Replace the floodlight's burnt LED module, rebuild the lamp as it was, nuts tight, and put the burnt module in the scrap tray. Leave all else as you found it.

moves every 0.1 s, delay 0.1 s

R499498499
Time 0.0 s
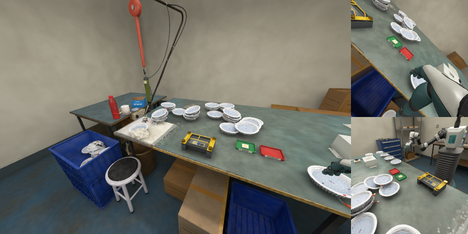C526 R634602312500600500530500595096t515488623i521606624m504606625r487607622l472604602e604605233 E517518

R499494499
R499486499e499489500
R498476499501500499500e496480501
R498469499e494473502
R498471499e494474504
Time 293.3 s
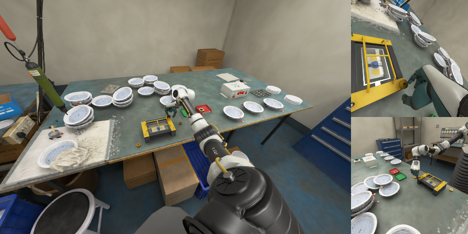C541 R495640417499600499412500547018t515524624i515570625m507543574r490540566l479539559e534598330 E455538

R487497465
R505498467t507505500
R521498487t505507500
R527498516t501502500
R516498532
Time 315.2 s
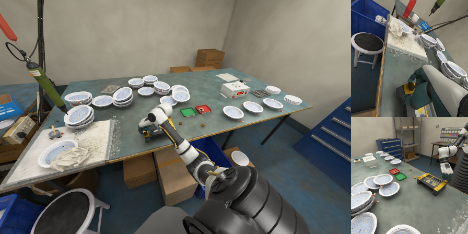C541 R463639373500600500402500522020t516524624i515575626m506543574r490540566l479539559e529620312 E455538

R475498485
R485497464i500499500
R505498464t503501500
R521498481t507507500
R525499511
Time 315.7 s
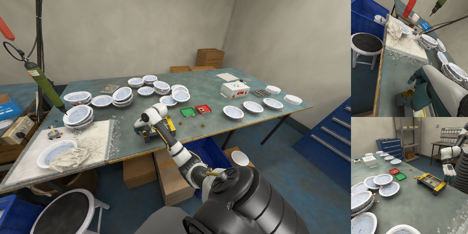C541 R460639365500600500402500522019t515523624i515570625m506543574r490540566l479539559e529624306 E455538

R514499533t500501500
R494499532
R479499517i499492499
R475498486
R484497465i500499500
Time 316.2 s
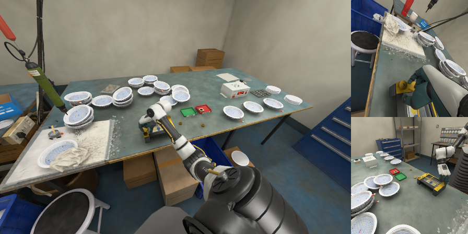C541 R458640374500600499402500522018t515524624i515570626m506543574r490540566l479539559e523620309 E455538

R506497464
R521497480t508508500
R525499511t503503500
R515500533t501501500
R494499533t499500500
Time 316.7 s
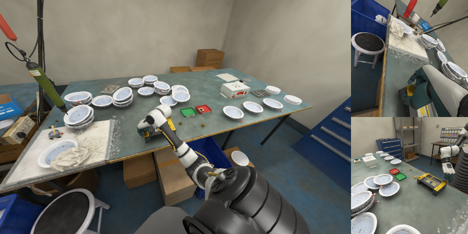C541 R462639369499600500402499521020t516524625i516575626m506543574r490540566l479539559e531621310 E455538

R479499517i499492499
R475498485
R485497464
R506497464
R521497481t508507500
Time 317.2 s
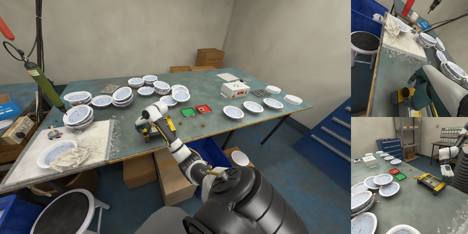C541 R456639367500600500402500522023t511519625i515570626m506543574r490540566l479539559e524624305 E455538

R525499512
R515499533t501501500
R494499532i499499500
R479499517i499492499
R475498486
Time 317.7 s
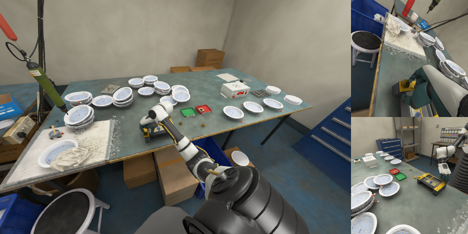C541 R461640375500600499402500522018t516524625i515571626m506543574r490540566l479539559e525619311 E455538

R482497465t499500500
R492497467
Rt507508499
hold
Rt501501500
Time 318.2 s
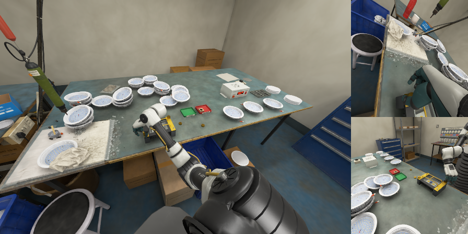C541 R455639366500600500402500522018t515524624i515570625m506543574r490540566l479539559e521624305 E455538

hold
hold
R514498494
R526499495
R527499513
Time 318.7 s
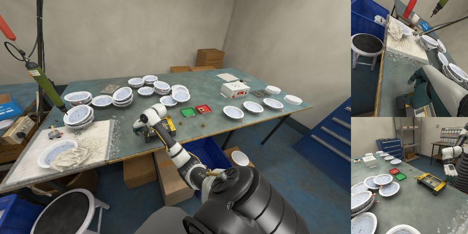C541 R459639365500600500402500522017t515524625i515570625m506543574r490540566l479539559e529624305 E455538

R514498532
R494498533i500499500
R479499518i500491499
R475498486
R484497464i500499500
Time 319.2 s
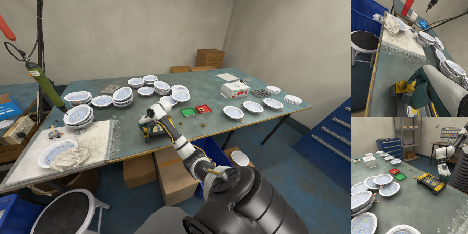C541 R458640375500600499402500522018t515524625i515570626m506543574r490540566l479539559e523620309 E455538

R505497464
R521497481t507507499
R525499512t502503500
R515499533
R494499532t499500500
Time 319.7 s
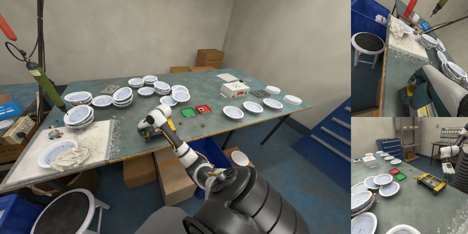C541 R462639369499600500402499521020t516524625i517575626m506543574r490540566l479539559e531621310 E455538

R479499516i499491499
R474498486i499497499
R484497465
R504497465
R519497481t508508500
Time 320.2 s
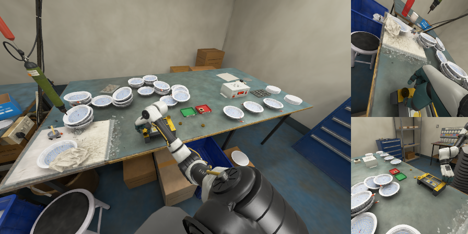C541 R457639366500600500402500522020t513521625i515569625m506543574r490540566l479539559e524624305 E455538

R523499511
R515500533t500501500
R496499532
R483499516t499499500
R478498485i500498500
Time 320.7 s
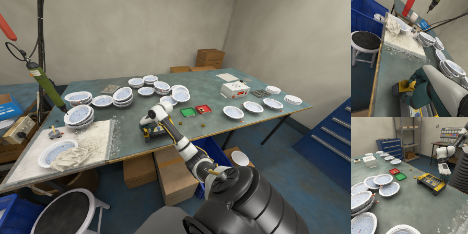C541 R461640375500600499402500522017t515524625i515571625m506543574r490540566l479539559e526619311 E455538

R486497464
R506497466
R520498482t507506499
R520499504t502503500
R509499516t500501500
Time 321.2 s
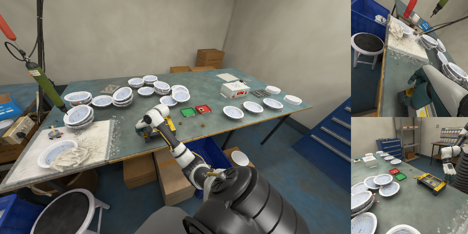C541 R462639366500600501402500522018t515524624i515570625m506543574r490540566l479539559e532623307 E455538

R504498520
R506498521
R494499517i499493499
R479499509i500492499
R478497494i500497500
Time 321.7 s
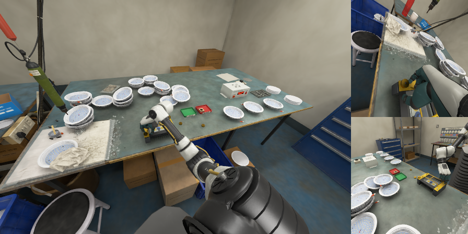C541 R459640374500600499402500522017t515524624i515569625m506543574r490540566l479539559e525620311 E455538

R489497483i501500500
R494498478t502501500i500501500
R495498477t507503500i500501500
R507498481t508506500
R522498489t505507499
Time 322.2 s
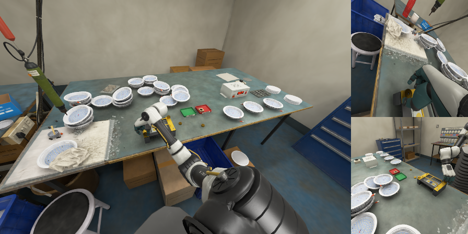C541 R457639366500600500402500522019t515523625i515570625m506543574r490540566l479539559e524623306 E455538

R522499502t500502500
R510498514t499500500
R505499519t498499500
R505499522
R493499518i499493499
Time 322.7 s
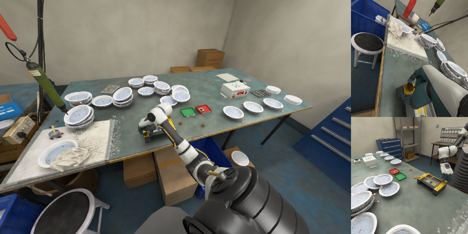C541 R463639372500600500402500522020t516524624i515576626m506543574r490540566l479539559e532620310 E455538

R478498510i500492499
R478497494i500497499
R489497483i500499500
R494498477i500501500
R494498477t505504500
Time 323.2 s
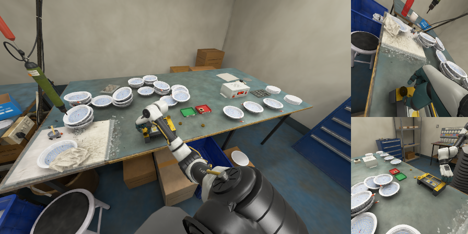C541 R457639370500600500402500522023t510518625i515569625m506543574r490540566l479539559e523622308 E455538

R508498481t507507499
R523498489t504508499
R524499502t501502500
R511499513t499499500
R505499519
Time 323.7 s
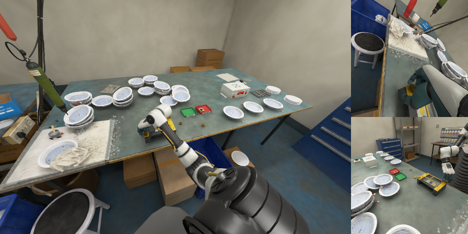C541 R462639367500600500402500522017t517525624i516571625m506543574r490540566l479539559e531622308 E455538

R506498521
R500497511t499500500
R489496495i499491499
R486495489i499492499
R492495492
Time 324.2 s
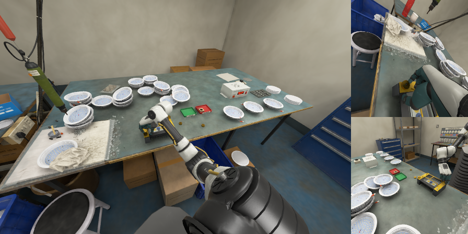C541 R460639370500600500402500522018t515524624i515571625m506543574r490540566l479539559e527621308 E455538

Ri500498500
Ri500501500
Ri500502500
hold
R500496500
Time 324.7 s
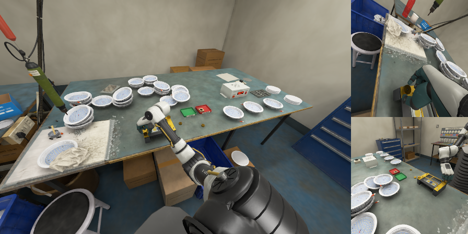C541 R460638370500600500402500522017t515524624i515569625m506543574r490540566l479539559e527622308 E455538

R503485501
R508475505t500498500i500502500
R519472513500501500500
R528476520500502500500
R528484520500508500500
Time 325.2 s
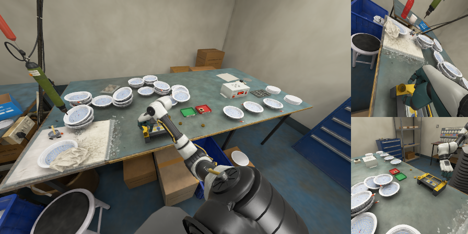C541 R465630374500600500403500523020t515523624i515571625m506543574r490540566l479539559e534616316 E455538

R522492516500514500500
R520497514500518500500
R523498516501520500500
R529500520500521500500
R534501525500521500500
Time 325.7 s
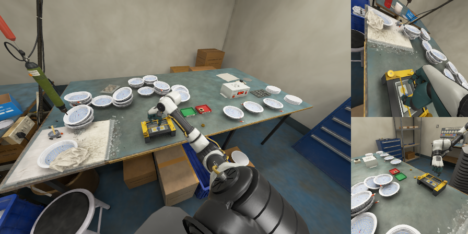C541 R479628384500600500414500551020t515522624i515572625m506543574r490540566l479539559e547612317 E455538

R537503528500520500500
R539505529501520500500
R539505528501520500500
R537504527501521500500
R532504524500521500500
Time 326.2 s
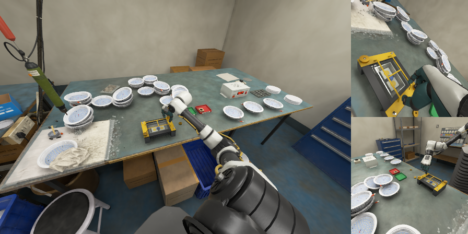C541 R496630398500600500435500576020t515522624i515572625m506543574r490540566l479539559e560604318 E455538

R527505520500520499500
R523506516500519499500
R521507514501518500500
R524512517501513500500
R527518519500508500500
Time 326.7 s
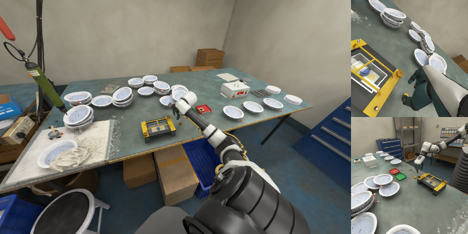C541 R509634407499600500463500593020t515522624i515572625m506543574r490540566l479539559e561604318 E455538

R524524517
R517527512
R508522505
R502512501
R500503499
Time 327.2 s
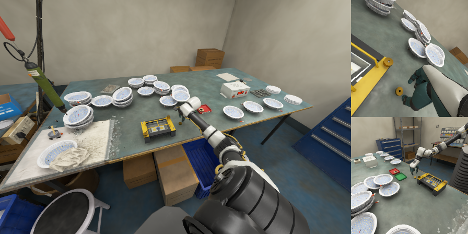C541 R518647414499600499467500595020t515522624i515572625m506543574r490540566l479539559e559605318 E455538

R500500498
hold
hold
hold
R497507497501500499500
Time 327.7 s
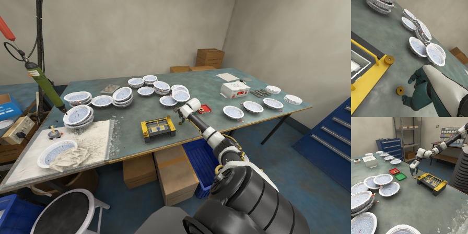C541 R518647414500600500467500595020t515522624i515572625m506543574r490540566l479539559e559606318 E455538

R494515495
R495521495
R498518497
R500511499
hold
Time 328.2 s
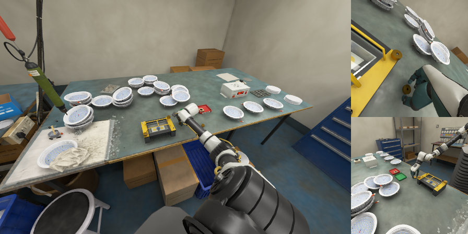C541 R517656413500600500467500595020t515522624i515572625m506543574r490540566l479539559e555610315 E455538

hold
Rt500506500i500495500
Rt500512500i500489500
hold
Rt500501500i500499500
R500498498t501506497i502493497m500500498r500500498l500501499
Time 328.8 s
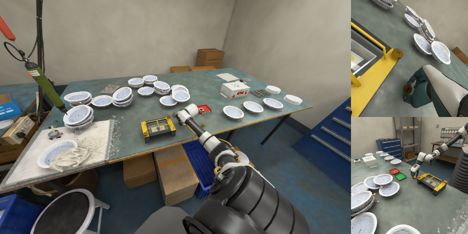C541 R516656413500600501467500595012t515528625i515567626m506543574r490540566l479539559e555610316 E455538

Rt501513495i502487495m500500497r500500497l501500497
Rt501515495i502486495m500500497l501501497
Rt502516496i502486496m500500497r500500497
Rm500500497r500500497l501500498
Rt501510498i501491498m500500497l500500498
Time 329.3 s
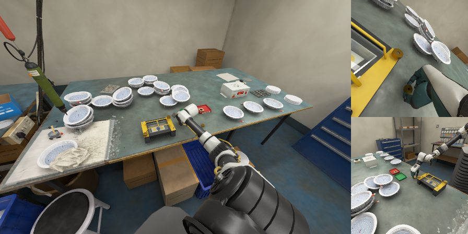C541 R516656413500600500467500595010t515529624i516565625m506543569r490540562l479540556e555610315 E455538

Rt500505499i500495499m500500497r500500497l500500498
Rm500500497l500500498
R500490499t501505499m500500497r500501497l500501498
R499477499l500501498
R494463497
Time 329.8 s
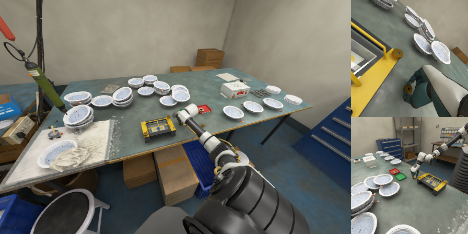C541 R516654413500600500468500595011t515529624i515566625m506543565r491541558l479540553e557609316 E455538

R487452495t501507498i501493498m500501499r499501499l500501499
R478450493i501494499
R470456491500502500500r499502499
R464467489500507500500t500508498i501492498m500501499
R461477488500513500500t500509498i501490497
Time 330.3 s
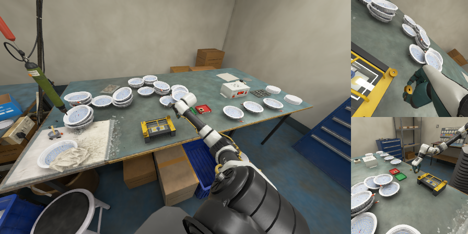C541 R507633411500600501469499595010t516530624i515565625m506544564r490542557l478542552e550608320 E455538

R456484487500517500500t500511498i501488497
R451489486500518500500t501513496i502487496
R446492485500517500500t501515496i502486496l500500499
R444495484500516500500i503485495
R445496484500517500500t502516495i503484495
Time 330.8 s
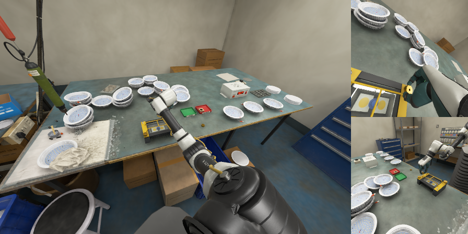C541 R483627405500600500497500600009t515531624i515564625m506545563r490543556l478542551e516614316 E455538

R448497484500518499500r500500499
R453499486500517499500t501511497i501489497
R460501488500514500500t501509498i500491498m500500499
R465504490500510500500t501507498i500493498
R468508491i501492498
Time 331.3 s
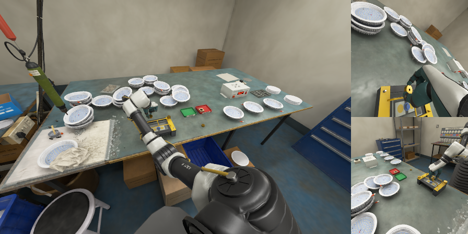C541 R458628398500600500526500596009t515530624i515565625m506545562r490543556l478542550e491608310 E455538

R474509492t501506498i501493498m500500501
R486509494r500500501l501500501
R496504498
R501502499
hold
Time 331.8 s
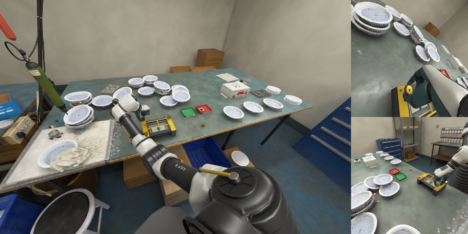C541 R451632396501600500527500596010t516530624i515564625m506545563r490543557l478541551e487606308 E455538

hold
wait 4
R499498499500500496500
R497499499499500491500
R494499500498500487500
R493500501498500484500
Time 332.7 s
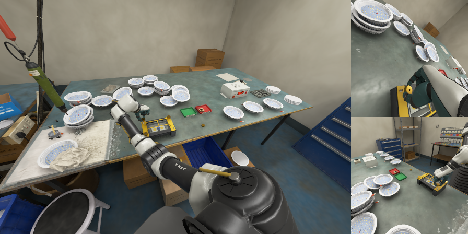C541 R450633396508600499527499596010t516530624i515564625m506545563r490543557l478542551e483602309 E455538

R495499501498500485500
R496499500499500488500
R498499499500500493500t499507499
R499499499500500496500
hold
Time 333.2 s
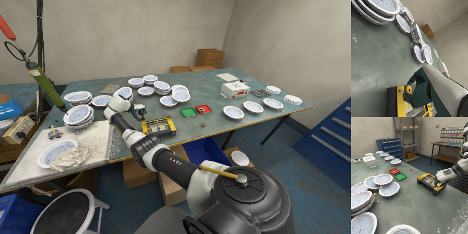C541 R449633397529596496527496596010t515530624i515564625m506545563r490543557l478542551e477593311 E455538

hold
hold
hold
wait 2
R500503498
R500507498t502507498
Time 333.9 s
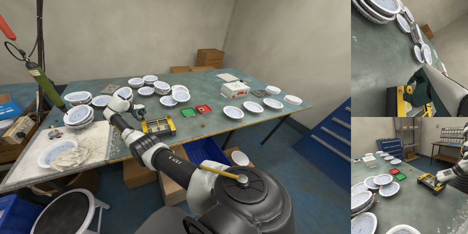C541 R449634397529596496527496596010t514530624i515564625m506545563r490543557l478542551e477593311 E455538

R500507498
hold
hold
hold
R501499498
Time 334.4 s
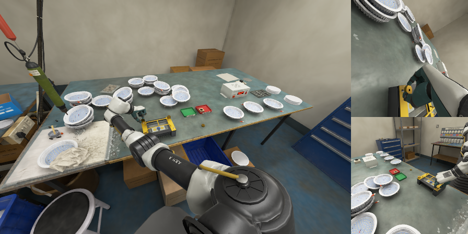C541 R449636397529596496527496596010t516530624i515564625m506545563r490543557l478542551e477593311 E455538

R501501499
R501502499
R500502499
R501504498
R501505499t499508498i501493498
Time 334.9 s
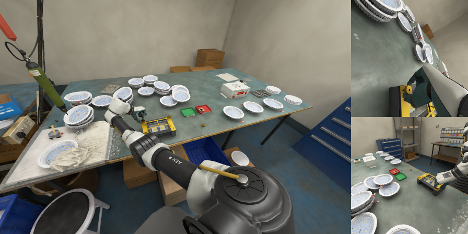C541 R449638397529596496527496596010t516530624i515564625m506545563r490543557l478542551e477593311 E455538

R501503499
Ri501494499
Rt500510497i501492498
R501498499t500511497i501490497r500500499
Rt500512497
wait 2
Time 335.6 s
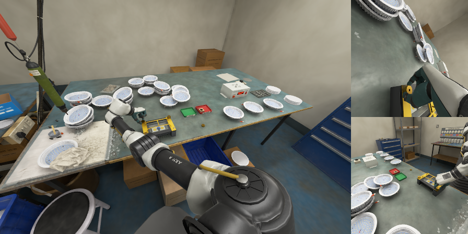C541 R449639397529596496527496596012t516528625i515565625m506545563r490543556l478542551e477593311 E455538

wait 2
Rt500509498i501493498
Rt500502500i500498500
Rt500499500i500501500
Rt500497500i500503500
Rt500497500i500504500
R500498498
Ri500501500
hold
R500498498501500502500t500498500i500501500m500499504r500499502l500499502
R502498498501500507500m500498507r500498506l500498505
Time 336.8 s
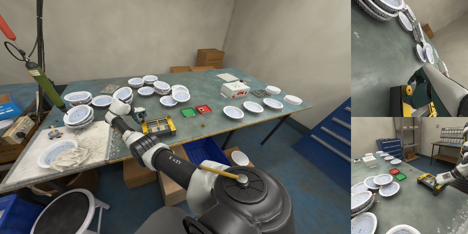C541 R449639397528596496527496596016t516525624i515568625m506545564r490542557l478541552e477593311 E455538

R504499498502500511500m500498508r500499505
R505498498502500514500i500501500m500500505
R505498497502499515500m500501503r500500502l500500502
R504497497502499515500m500500502r500500502
R503498498502499512500m500500502r500500502l501500502
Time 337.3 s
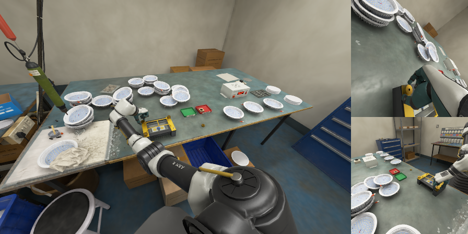C541 R450639397508600499527499596018t516524624i515570625m506543572r490541562l478539557e486606308 E455538

R502498499501500507500m500500502r500500502
Rr500500502l501500502
hold
Rr500499501
R500498498r500499501
R493498495
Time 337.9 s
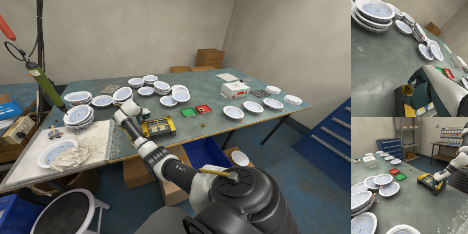C541 R450639397499600500527500596018t516524624i515570625m507543574r490541566l479539559e488608307 E455538

R482498491500500499500
R492498488
R519498486
R534499497
R530500514t499500500
